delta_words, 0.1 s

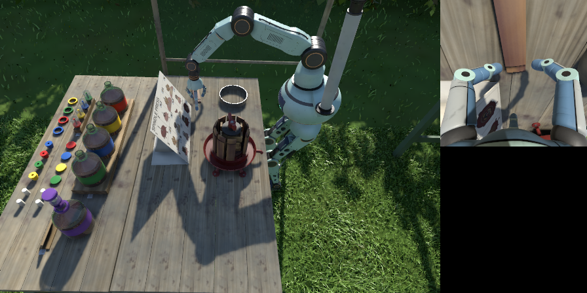R -114 1129 1239, 4 100 0, 91 -3 -42, 107, tips 0 -31 146, 37 21 147, -96 55 128. Base. Camera 1165, 2 79 61, 100 -3 0

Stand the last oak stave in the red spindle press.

R down 10 near 1 open 1t500500500i500500500m499501499 B500500500
